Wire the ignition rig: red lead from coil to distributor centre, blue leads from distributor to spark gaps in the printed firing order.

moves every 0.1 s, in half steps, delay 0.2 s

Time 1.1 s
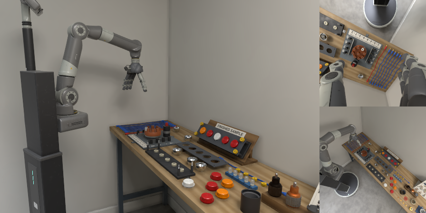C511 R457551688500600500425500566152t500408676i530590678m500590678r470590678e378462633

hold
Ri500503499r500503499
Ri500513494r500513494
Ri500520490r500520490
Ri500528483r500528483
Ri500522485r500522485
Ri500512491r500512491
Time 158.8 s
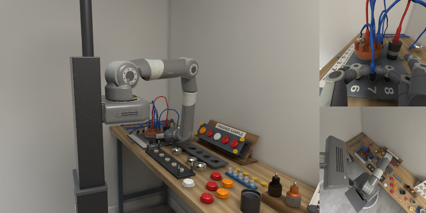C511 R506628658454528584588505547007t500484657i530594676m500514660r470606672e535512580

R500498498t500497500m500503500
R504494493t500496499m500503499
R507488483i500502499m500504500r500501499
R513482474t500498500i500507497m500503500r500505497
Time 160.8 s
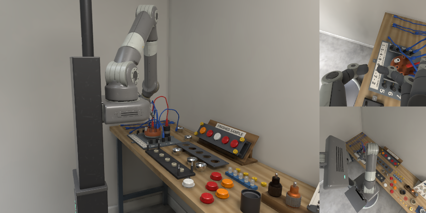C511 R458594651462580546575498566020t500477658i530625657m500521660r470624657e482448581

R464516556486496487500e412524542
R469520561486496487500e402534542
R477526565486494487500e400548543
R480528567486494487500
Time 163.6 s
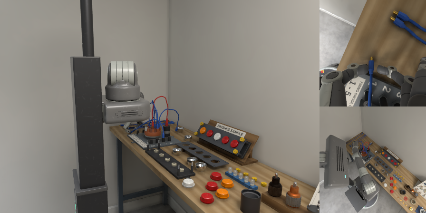C511 R446639714482597516566500575020t500477658i530625657m500521660r470625657e451527615

R498502500m500495500
Rt500504500m500495500
Rt500502498i500499501m500493496r500499501
Rt500509494i500496503m500482489r500495504
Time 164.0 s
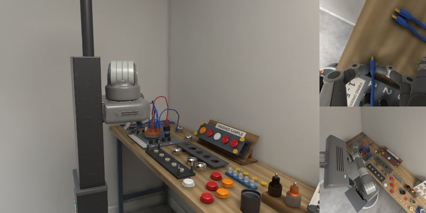C511 R446640714482597516566500575013t500481658i530625657m500517661r470625657e451528615

Rt500516489i500493506m500473480r500493506
Rt500518488i500492506m500472480r500493506
Rt500519488i500492506m500472481r500492506
R500488498i500492506r500492506
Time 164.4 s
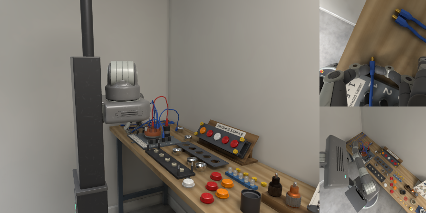C511 R446640714482597516566500575009t500482657i530621660m500514659r470620661e451528615

R501472496500496498500i500492505r500492506
R500448490501492494500i500492505m500471481r500492505
R502430482500486490500i500492505r500493505e462418496
R509422467499476484500i500492505e459402490
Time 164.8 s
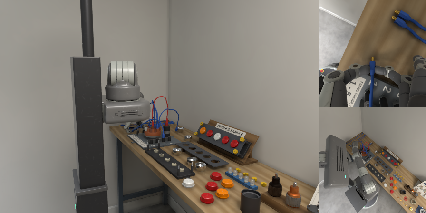C511 R446638714482597516565499576009t500482657i530611667m500514659r470612667e450524615

R517428444501464476500i500492505r500496502e453386480
R523432427500456471500i500493503r500502499e447384469
R524434419498452467500
R530440422499450465500i500497501r500499500
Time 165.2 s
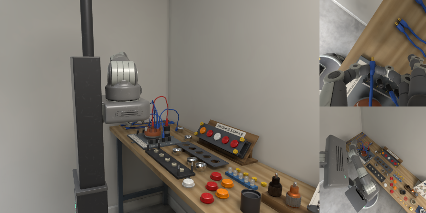C511 R448622707491598515550491586008t500482657i530601673m500514659r470605672e441502613

R539450426499448465500i500497501r500499500
R546458432497448465500
R552466435497450465500r500496502
R555472440499450463500
